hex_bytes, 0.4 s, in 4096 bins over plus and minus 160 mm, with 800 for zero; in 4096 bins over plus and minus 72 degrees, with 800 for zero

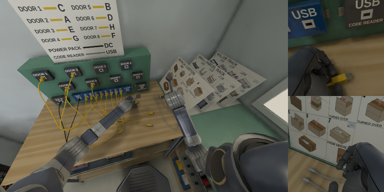R 150 473 427, -37 75 55, 90 16 40, 14, tips 17 27 106, 17 67 108, 6 43 74, -10 41 66, -22 39 60. L -72 645 494, 41 88 23, 45 3 -89, 11, tips 17 -29 106, 18 -65 108, 6 -44 74, -10 -40 66, -21 -39 60. Base. Head -9 48. Camera 648, 0 74 67, 100 0 0

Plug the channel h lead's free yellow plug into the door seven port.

800800800800800800DAD8008008008008008008008008008008008008008008007F480281B800800800FA48007F3800801843801800800800800800800800800800800800800800800
